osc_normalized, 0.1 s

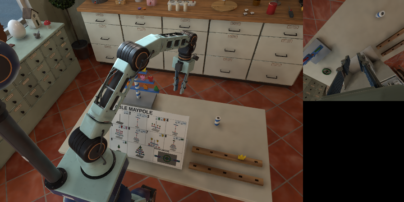R 539 -239 265, -19 9 -98, -41 -91 0, 29. Base. Camera -293 -397 1065, 64 25 -72, 29 -95 -8

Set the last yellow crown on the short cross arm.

[-0.041, -0.084, -0.034, 0.004, 0.007, 0.115, 0.53, 0.000, 0.000, 0.000]
